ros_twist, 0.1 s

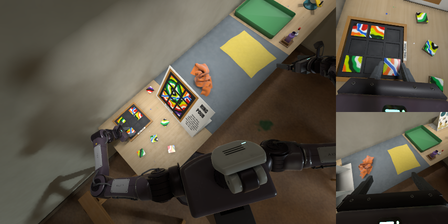R 485 -545 442, 68 6 -73, 11 -99 2, 110. L 442 403 43, 22 -48 -85, -86 -50 6, 47. Base. Camera 107 155 1251, 32 -3 -95, -24 -97 -5

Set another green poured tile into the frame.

right_twist: {linear: {x: 0.000, y: 0.000, z: 0.000}, angular: {x: 0.00, y: 0.00, z: 0.00}}
right_gripper: {position: 0.110}
left_twist: {linear: {x: -0.001, y: -0.005, z: -0.029}, angular: {x: 0.00, y: -0.04, z: 0.04}}
left_gripper: {position: 0.042}
cmd_vel: {linear: {x: 0.000, y: 0.000}, angular: {z: 0.00}}
